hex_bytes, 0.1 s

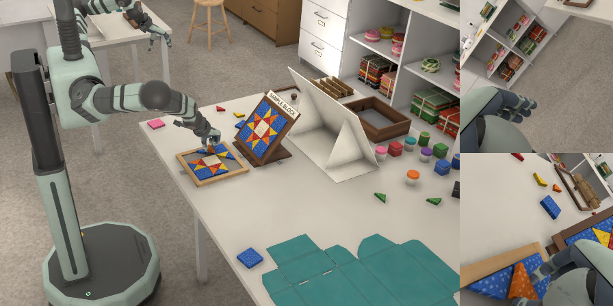R -71 1042 1521, -1 100 1, 66 0 75, 9, tips 13 23 104, 13 54 106, 5 37 56, -8 35 50. L -314 878 2085, -1 100 0, -86 -1 -50, 81, tips 13 10 103, 18 -89 104, 3 -89 105, -11 -90 102. Base. Camera 1929, 0 57 82, 100 0 0

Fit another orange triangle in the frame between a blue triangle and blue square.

7FF7FB8178047FF7E3FFF800800800800800800800800800800800800800800800800800800000800800800800800800800800800800800800800800800
